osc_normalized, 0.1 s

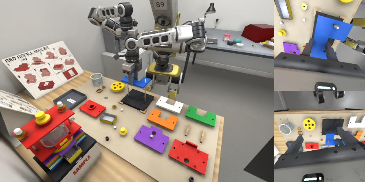R 292 -176 1112, 0 0 -100, 0 100 0, 110. L 435 -95 1003, 0 0 -100, -98 21 0, 39. Base. Camera 980 126 1398, -73 -27 -62, -33 94 -3

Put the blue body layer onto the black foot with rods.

[0.000, 0.000, 0.000, 0.000, 0.000, 0.000, -1.00, 0.001, 0.001, -0.072, 0.000, 0.000, 0.000, 0.43, 0.000, 0.000, 0.000]
